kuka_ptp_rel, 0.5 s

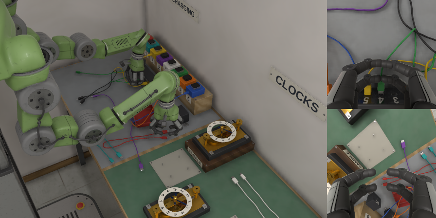R joints 0 -14 73 52 123 145 -23, 502 -197 946, 0 1 -100, -82 57 1, 21, tips 18 -18 131, 18 18 131, -18 18 130, -18 -18 130. L joints 9 38 20 25 138 117 41, 584 287 829, -22 1 -98, 2 100 1, 0, tips 18 4 130, 18 -4 131, -18 -7 129, -18 7 129. Torso joints 754. Base. Camera 16 -1043 1966, 36 64 -68, 87 -49 -1

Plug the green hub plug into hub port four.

R: PTP_REL {A1 0.00, A2 0.13, A3 -0.09, A4 -0.08, A5 0.03, A6 -0.03, A7 0.03}
L: PTP_REL {A1 -0.10, A2 5.04, A3 -5.62, A4 -1.93, A5 1.97, A6 -3.65, A7 2.16}
